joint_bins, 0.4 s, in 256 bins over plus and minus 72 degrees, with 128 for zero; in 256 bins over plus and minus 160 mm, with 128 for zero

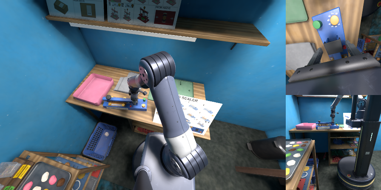R joints -44 52 84 1 43 -56, 407 336 907, 0 1 -100, -99 -17 0, 78. Torso joints 592. Base. Head 14 56. Camera 10 172 1605, 54 13 -83, 24 -97 0

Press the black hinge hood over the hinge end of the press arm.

128 124 128 128 132 128 181 128 128 128 128 128 128
